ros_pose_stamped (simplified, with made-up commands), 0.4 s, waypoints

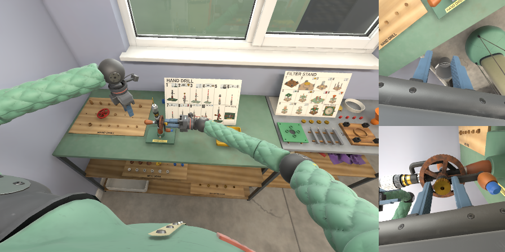R 688 300 146, -20 98 0, 7 2 -100, 35. L 570 426 336, 0 0 -100, -56 -83 0, 34. Base. Camera 136 26 897, 59 15 -79, 25 -97 0
right_pose: {position: {x: 0.6884, y: 0.3005, z: 0.1459}, orientation: {x: -0.699, y: -0.094, z: 0.046, w: 0.707}}
right_gripper: {position: 0.0347}
left_pose: {position: {x: 0.5695, y: 0.4258, z: 0.3364}, orientation: {x: -0.956, y: 0.293, z: 0.000, w: 0.000}}
left_gripper: {position: 0.0341}
base: {forward: 0.0000, left: 0.0000, turn_left: 0.000}

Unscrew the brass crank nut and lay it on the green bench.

right_pose: {position: {x: 0.6883, y: 0.2992, z: 0.1453}, orientation: {x: -0.673, y: 0.211, z: 0.344, w: 0.620}}
left_pose: {position: {x: 0.5699, y: 0.4246, z: 0.3368}, orientation: {x: -0.956, y: 0.293, z: 0.000, w: 0.001}}
base: {forward: 0.0000, left: 0.0000, turn_left: -0.001}
